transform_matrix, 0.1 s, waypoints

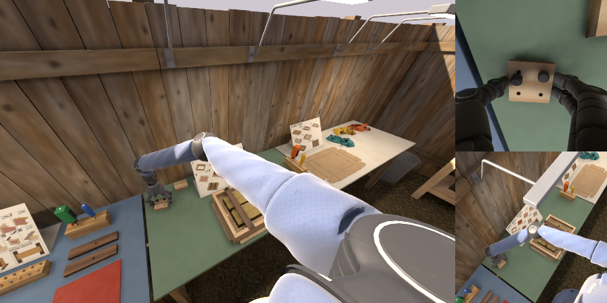R 896 65 27, 0 0 -100, -20 -98 0, 79, tips 0 -53 177, 15 49 178, -15 49 178. Base. Camera 137 -44 932, 71 -38 -60, -47 -88 0
matrix: 0.979 -0.203 -0.001 0.896 -0.203 -0.979 0.000 0.065 -0.001 0.000 -1.000 0.027; gripper: 0.079; thumb: 0.000 -0.053 0.177; index: 0.015 0.049 0.178; middle: -0.015 0.049 0.178
base: 0.000 0.000 0.000

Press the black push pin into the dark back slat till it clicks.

matrix: 0.976 -0.220 0.006 0.900 -0.220 -0.976 -0.003 0.080 0.006 0.001 -1.000 0.027; gripper: 0.064; thumb: 0.000 -0.042 0.176; index: 0.015 0.041 0.177; middle: -0.015 0.040 0.177
base: 0.000 0.001 0.000
